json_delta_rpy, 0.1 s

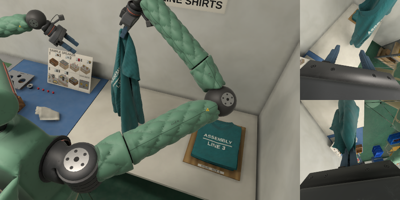R 637 -154 1559, 0 44 -90, -100 1 0, 3. L 644 139 1428, 25 -63 -74, -93 -38 1, 61. Base. Camera -169 -562 2059, 66 23 -72, 33 -94 0

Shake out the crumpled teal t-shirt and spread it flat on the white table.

{"right": {"position": {"x": -0.2, "y": -0.5, "z": -0.3}, "rotation": {"roll": -0.5, "pitch": -0.1, "yaw": 0.0}, "grip": 0.00}, "left": {"position": {"x": -0.5, "y": -1.6, "z": -11.3}, "rotation": {"roll": -2.1, "pitch": -0.6, "yaw": -1.7}}}
